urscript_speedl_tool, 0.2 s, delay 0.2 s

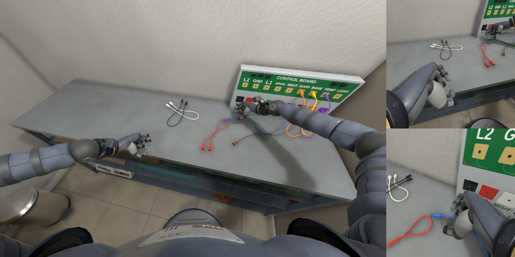R 247 547 530, -57 82 0, -1 0 100, 13, tips 18 27 107, 17 67 108, 6 43 74, -10 40 66, -21 40 59. L -194 506 279, 57 82 -8, -14 0 -99, 13, tips 17 -27 107, 17 -67 107, 7 -44 74, -10 -40 66, -22 -39 60. Base. Head -2 52. Camera 596, 0 79 62, 100 0 0

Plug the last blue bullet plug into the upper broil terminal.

speedl(in_tool([0.000, 0.000, 0.000, 0.00, 0.00, 0.00]), a=5) # right
rq_move(219) # right
set_thumb([0.000, 0.000, 0.000]) # right
set_index([0.000, 0.000, 0.000]) # right
set_middle([0.000, 0.000, 0.000]) # right
set_ring([0.000, 0.000, 0.000]) # right
set_little([0.000, 0.000, 0.000]) # right
speedl(in_tool([0.000, 0.000, 0.000, 0.00, 0.00, 0.00]), a=5) # left
rq_move(219) # left
set_thumb([0.000, 0.000, 0.000]) # left
set_index([0.000, 0.000, 0.000]) # left
set_middle([0.000, 0.000, 0.000]) # left
set_ring([0.000, 0.000, 0.000]) # left
set_little([0.000, 0.000, 0.000]) # left
set_base([0.000, 0.000, 0.00])
set_head([0.00, 0.00])
